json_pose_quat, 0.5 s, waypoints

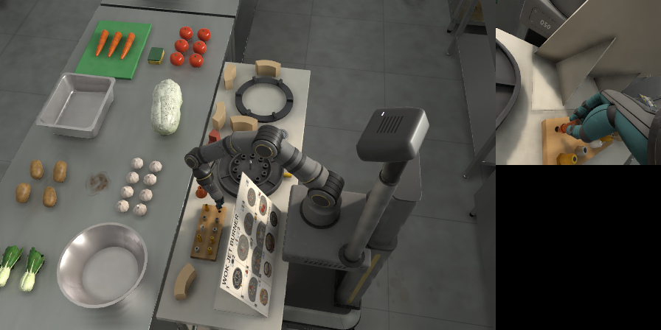R 446 0 86, 0 0 -100, -69 72 0, 6, tips 12 28 104, 17 47 106, 3 47 105. Base. Camera 181 781 1560, 10 -55 -83, -99 -16 -1
{"arm": {"position": [0.446, 0.000, 0.086], "rotation": [0.001, 0.372, -0.928, 0.000], "gripper": 0.006, "thumb": [0.012, 0.028, 0.104], "index": [0.017, 0.047, 0.106], "middle": [0.003, 0.047, 0.105]}, "base": [0.000, 0.000, 0.000]}

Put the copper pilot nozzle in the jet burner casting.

{"arm": {"position": [0.417, -0.104, 0.114], "rotation": [0.001, 0.030, -1.000, 0.000], "gripper": 0.000, "thumb": [0.013, 0.035, 0.103], "index": [0.017, 0.041, 0.104], "middle": [0.003, 0.046, 0.105]}}
